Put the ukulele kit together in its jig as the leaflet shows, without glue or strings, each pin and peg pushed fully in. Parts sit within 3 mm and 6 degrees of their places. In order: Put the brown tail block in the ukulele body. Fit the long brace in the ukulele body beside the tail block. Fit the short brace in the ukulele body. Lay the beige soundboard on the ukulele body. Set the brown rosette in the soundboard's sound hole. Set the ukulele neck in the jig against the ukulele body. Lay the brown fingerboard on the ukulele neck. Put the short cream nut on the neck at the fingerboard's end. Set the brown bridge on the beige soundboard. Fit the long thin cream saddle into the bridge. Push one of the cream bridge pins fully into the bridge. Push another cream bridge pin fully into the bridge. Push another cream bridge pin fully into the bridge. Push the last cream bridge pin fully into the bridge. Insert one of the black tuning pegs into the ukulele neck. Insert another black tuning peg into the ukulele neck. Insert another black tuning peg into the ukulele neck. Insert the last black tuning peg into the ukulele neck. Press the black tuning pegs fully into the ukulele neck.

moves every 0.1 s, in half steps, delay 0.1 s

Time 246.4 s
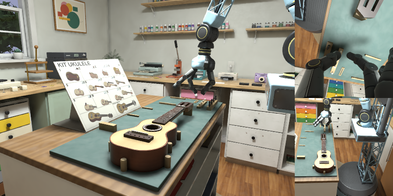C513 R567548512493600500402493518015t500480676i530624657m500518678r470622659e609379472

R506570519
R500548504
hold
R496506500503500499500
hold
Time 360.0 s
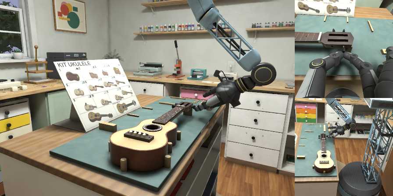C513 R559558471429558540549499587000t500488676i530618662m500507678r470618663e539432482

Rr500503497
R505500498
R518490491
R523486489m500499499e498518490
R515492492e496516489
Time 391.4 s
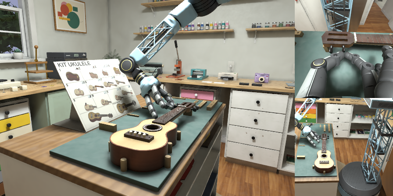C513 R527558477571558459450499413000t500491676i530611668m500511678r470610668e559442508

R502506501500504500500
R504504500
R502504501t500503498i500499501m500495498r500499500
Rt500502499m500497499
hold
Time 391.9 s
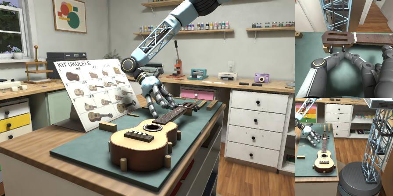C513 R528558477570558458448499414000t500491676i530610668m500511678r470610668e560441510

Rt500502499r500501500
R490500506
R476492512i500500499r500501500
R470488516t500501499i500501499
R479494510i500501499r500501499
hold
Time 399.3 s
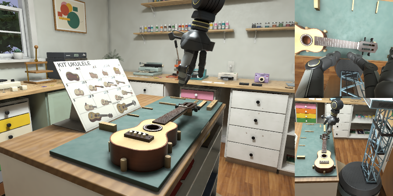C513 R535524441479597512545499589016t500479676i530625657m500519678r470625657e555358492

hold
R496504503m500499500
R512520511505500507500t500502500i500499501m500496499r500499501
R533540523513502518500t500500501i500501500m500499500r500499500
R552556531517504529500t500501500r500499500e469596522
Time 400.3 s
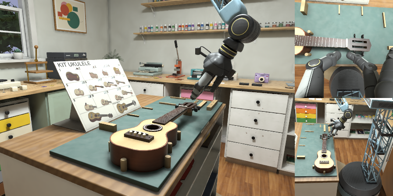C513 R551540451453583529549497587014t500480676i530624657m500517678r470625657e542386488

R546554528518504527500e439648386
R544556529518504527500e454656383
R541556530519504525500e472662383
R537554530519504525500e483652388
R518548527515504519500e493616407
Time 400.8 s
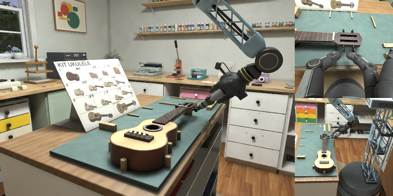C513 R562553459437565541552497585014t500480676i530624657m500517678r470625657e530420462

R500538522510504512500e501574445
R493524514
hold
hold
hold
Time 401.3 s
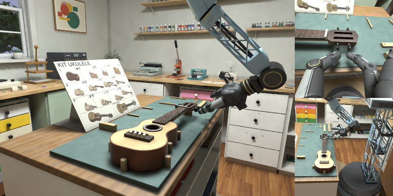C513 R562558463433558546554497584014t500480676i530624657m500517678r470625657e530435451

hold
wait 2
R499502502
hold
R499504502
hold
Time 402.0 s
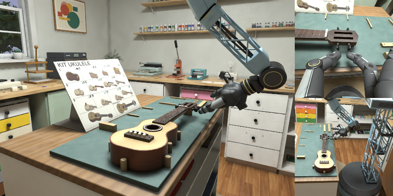C513 R562558463433558546554496584014t500480676i530624657m500517678r470625657e530434451

hold
R496504503500498500500
R495504506501494498500
R492504507501494498500
R492502507
R492504507500498500500
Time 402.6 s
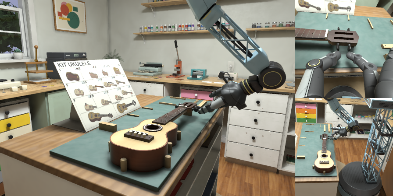C513 R562558463432558544552496585014t500480676i530624657m500517678r470625657e529434450

R492504507
R493504505500498500500
R493502505500498500500
R495502506500498500500
R495504506500498500500
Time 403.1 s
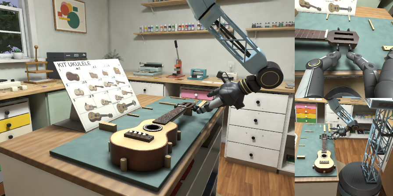C513 R560558465431558543550496586014t500480676i530624657m500517678r470625657e529433450

R496504504500498500500
hold
hold
hold
hold
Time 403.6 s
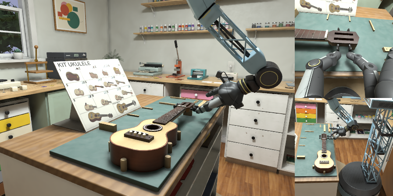C513 R560558465430558542549496587014t500480676i530624657m500517678r470625657e529433450

hold
hold
R496504503
hold
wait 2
R501498498
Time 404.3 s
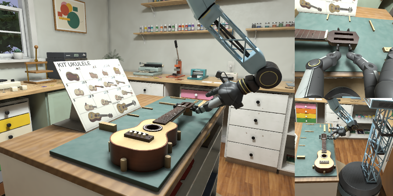C513 R560558465430558542549496587014t500480676i530624657m500517678r470625657e529433450

R508478488497500496500t500496500m500504500
R514458478495500493500t500493500m500508500
R498452472491500487500t500490500m500510500e488428485
R476458472489500481500t500488500m500512500e489396504
R461460471487500478500t500488500m500512500e500376540
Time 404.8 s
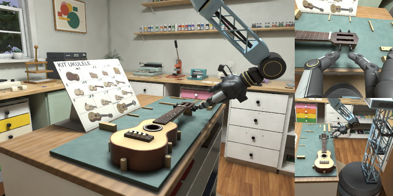C513 R562551461433563540549496587025t500475676i530624657m500524678r470625657e528424449

R461460476485500477500t500488500m500512500e517372576
R459460475483498476500m500508500e530368587
R458460472484498474500e541370588
R453460469482498473500e551372582
R453460469482500473500e556380575
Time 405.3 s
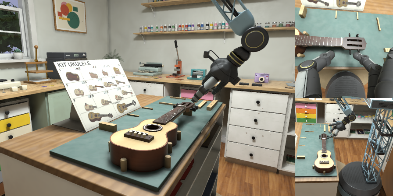C513 R552541453447579532548496588054t500461676i530624657m500538678r470625657e532390466

R448456469480498469500e566378565
R444450465479498467500e569374550
R442448464477498466500e563376518
R447452464478498469500e546384476
R455462470482498478500
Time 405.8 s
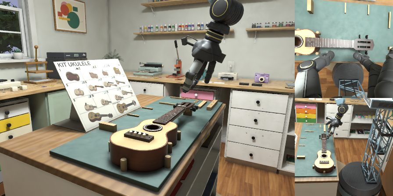C513 R541528444470593519547497588055t500460676i530624657m500538678r470625657e547360479

R473482482488500487500
hold
hold
hold
hold
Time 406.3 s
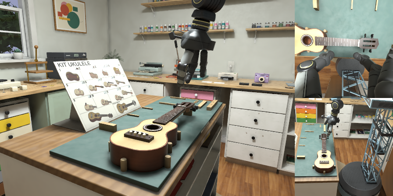C513 R536523440480597511546500589055t500460676i530624657m500538678r470625657e550349474

hold
hold
hold
hold
hold
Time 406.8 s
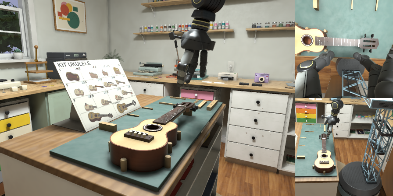C513 R536523440480597511546500589055t500460676i530624657m500538678r470625657e550349474

hold
hold
hold
hold
hold
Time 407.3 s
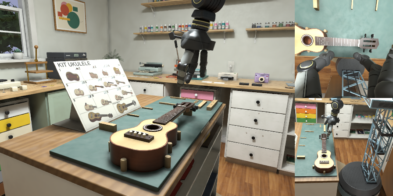C513 R536523440480597511546500589055t500460676i530624657m500538678r470625657e550349474

hold
hold
hold
hold
hold
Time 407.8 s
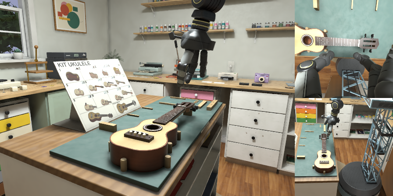C513 R536523440480597511546500589055t500460676i530624657m500538678r470625657e550349474

done
